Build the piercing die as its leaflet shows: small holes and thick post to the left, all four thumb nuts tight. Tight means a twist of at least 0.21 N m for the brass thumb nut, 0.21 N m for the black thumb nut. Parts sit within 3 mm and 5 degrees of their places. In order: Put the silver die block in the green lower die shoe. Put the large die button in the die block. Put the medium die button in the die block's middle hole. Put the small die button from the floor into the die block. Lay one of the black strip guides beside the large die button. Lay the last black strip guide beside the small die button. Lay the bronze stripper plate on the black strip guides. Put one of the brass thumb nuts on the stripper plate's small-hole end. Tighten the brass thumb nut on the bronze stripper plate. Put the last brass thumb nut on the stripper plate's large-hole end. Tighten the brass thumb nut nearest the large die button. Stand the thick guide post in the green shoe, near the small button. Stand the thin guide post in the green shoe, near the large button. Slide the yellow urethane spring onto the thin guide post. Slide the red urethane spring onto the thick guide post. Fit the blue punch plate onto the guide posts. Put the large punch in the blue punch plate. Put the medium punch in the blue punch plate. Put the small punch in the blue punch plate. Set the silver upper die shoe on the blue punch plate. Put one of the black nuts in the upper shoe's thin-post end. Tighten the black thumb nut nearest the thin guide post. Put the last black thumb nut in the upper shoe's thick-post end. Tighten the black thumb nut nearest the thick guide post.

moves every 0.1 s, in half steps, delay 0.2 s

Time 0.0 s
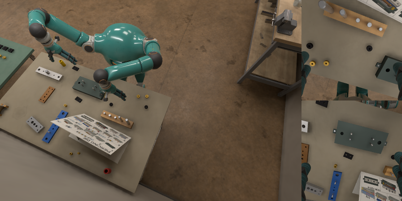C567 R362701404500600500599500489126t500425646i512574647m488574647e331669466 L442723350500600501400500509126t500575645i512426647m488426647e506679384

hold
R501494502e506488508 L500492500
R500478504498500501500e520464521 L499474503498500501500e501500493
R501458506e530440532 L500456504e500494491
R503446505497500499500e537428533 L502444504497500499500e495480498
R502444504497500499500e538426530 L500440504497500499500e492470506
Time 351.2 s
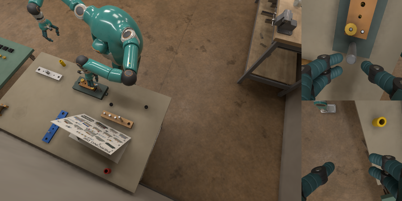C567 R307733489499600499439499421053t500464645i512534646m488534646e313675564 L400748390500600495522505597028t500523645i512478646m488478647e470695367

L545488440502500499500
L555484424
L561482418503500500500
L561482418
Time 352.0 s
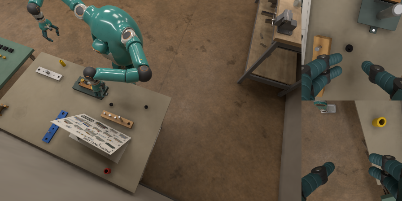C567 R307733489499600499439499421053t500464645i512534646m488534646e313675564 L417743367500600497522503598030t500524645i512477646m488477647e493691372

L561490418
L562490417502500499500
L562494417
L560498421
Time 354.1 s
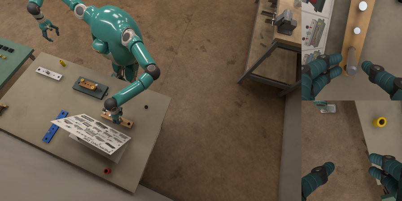C567 R307733489499600499439499421053t500464645i512534646m488534646e313675564 L447757328501600500522500598030t500524645i512477646m488477647e504696376

Lt500495500i500505500m500506499
hold
Lt500495500m500506500
Lt500495500i500505500m500505500
Lt500495500i500505500m500504500
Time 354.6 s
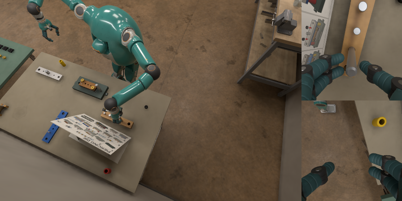C567 R307733489499600499439499421053t500464645i512534646m488534646e313675564 L447757328501600500522500598022t500520645i512481646m488482646e504696376

Lt500495500m500505500
Lt500495500i500505500m500505500
Lt500495500i500505500m500505500
Lt500495500i500505500m500505500
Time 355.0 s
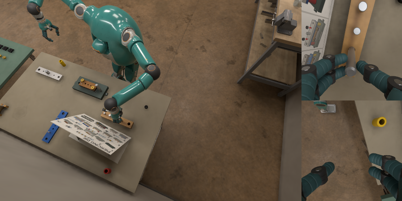C567 R307733489499600499439499421053t500464645i512534646m488534646e313675564 L447757328501600500522500598011t500515645i512486646m488486647e504695376

Lt500500499i500502500m500500499
Lt500490495i500507497m500508496
Lt500481490i500514493m500515493
Lt500474485i500519490m500520490
Lt500476486
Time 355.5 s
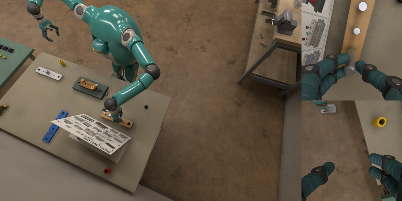C567 R307733489499600499439499421053t500464645i512534646m488534646e313675564 L447757328501600500522500598007t500513645i512489647m488489646e504695376

Lt500477487i500516492m500520490
hold
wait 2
L500490500
L500482500
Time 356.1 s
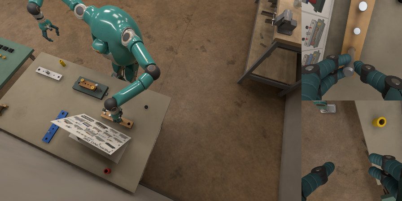C567 R307733489499600499439499421053t500464645i512534646m488534646e313675564 L447757328501600500522500598002t500510644i512491645m488489646e504696376

L500474500
L500468500e498484501
L500464500
L498462501
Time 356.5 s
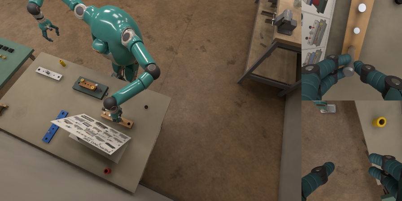C567 R307733489499600499439499421053t500464645i512534646m488534646e313675564 L447753328500600500522500598002t500510644i512491645m488489646e504695376

L492458503
L479454506
L453450514
L428448525
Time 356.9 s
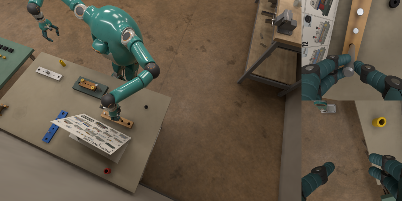C567 R307733489499600499439499421053t500464645i512534646m488534646e313675564 L447746328500600500522500598002t500510644i512491645m488489646e503692376

L416454532
L411460536
L409466540
L409472542498500501500
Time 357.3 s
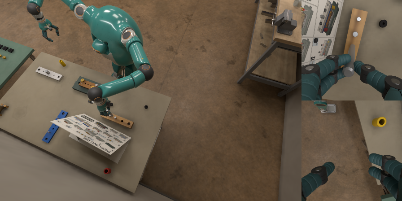C567 R307733489499600499439499421053t500464645i512534646m488534646e313675564 L430734333501600500522500598002t500510644i512491645m488489646e494690372

L411478546e436488489
L413480552
L416482555
L416486557500500500500
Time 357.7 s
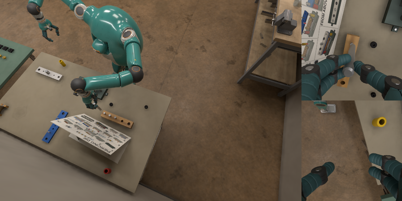C567 R307733489499600499439499421053t500464645i512534646m488534646e313675564 L410729343500600499522501598002t500510644i512491645m488489646e480689369

L420488559e436482502
L422490565498500501500e438474508
L424494569e439482509
L427496572
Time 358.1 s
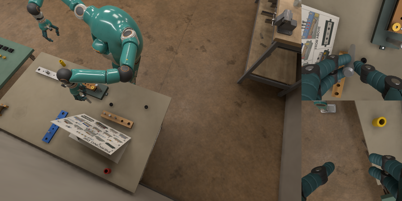C567 R307733489499600500439499421053t500464645i512534646m488534646e313675564 L392726356501600499522501598002t500510644i512491645m488489646e465686368

L431504574
L433502577
L437506579498500501500
L439510582
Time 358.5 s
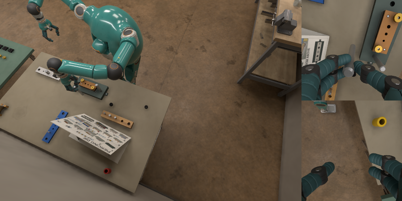C567 R307733489499600499439499421053t500464645i512534646m488534646e313675564 L376726372500600498522502598002t500510644i512491645m488489646e450684370

L443516584
L448524583
L451530581
L455538580
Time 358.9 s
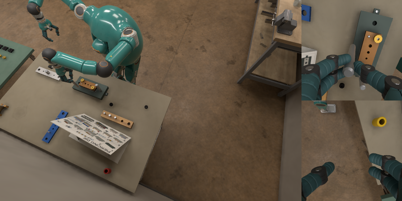C567 R307733489499600499439499421053t500464645i512534646m488534646e313675564 L363729390500600497522503598002t500510644i512491645m488489646e436684375

L463552574498498501500
L469566564
L482564542
L493552520
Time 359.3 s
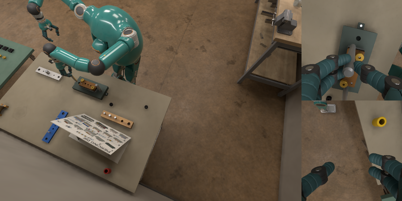C567 R307733489499600499439499421053t500464645i512534646m488534646e313675564 L354739406500600496521504598002t500510644i512491645m488489646e424688380

L498530507
Lt500478488m500521489
hold
hold
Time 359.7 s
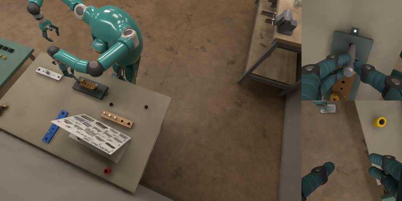C567 R307733489499600499439499421053t500464645i512534646m488534646e313675564 L352749411499600496521504598002t500510644i512491645m488489646e420693382

L500506500496500498500
L500510500493500498500
L500506500
L500500500
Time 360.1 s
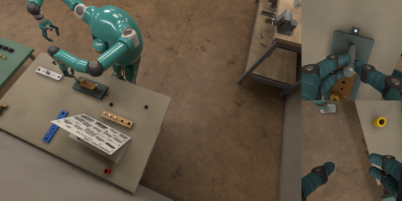C567 R307733489499600499439499421053t500464645i512534646m488534646e313675564 L352750411500600494521506598002t500510644i512491645m488490646e419694382

hold
hold
L500500500
L499502498
L499504498
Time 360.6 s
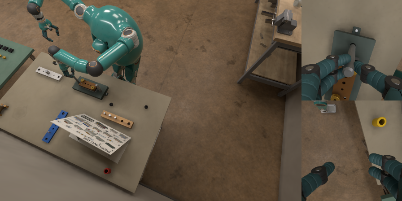C567 R307733489499600499439499421053t500464645i512534646m488534646e313675564 L352750411500600493521507598002t500510644i512491645m488490646e419694383

L500508500
L500510500
L500510500499500498500
L500510500
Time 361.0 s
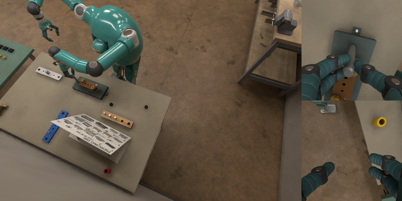C567 R307733489499600499439499421053t500464645i512534646m488534646e313675564 L352752411500600493521506598002t500510644i512491645m488490646e419694383

L500510500
L500510500
L500508500
L500508500
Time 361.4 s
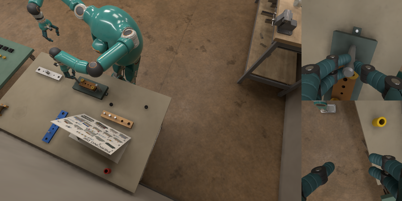C567 R307733489499600499439499421053t500464645i512534646m488534646e313675564 L352754410501600493521507598002t500510644i512491645m488490646e418696383

L500510500
L500510500
L500510500
L500508500
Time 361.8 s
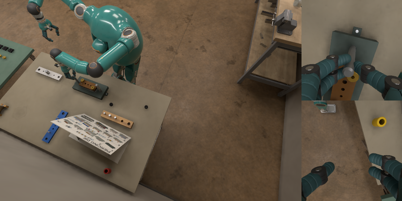C567 R307733489499600499439499421053t500464645i512534646m488534646e313675564 L352757410501600493521507598002t500510644i512491645m488490646e418697383

hold
L500498500
hold
hold
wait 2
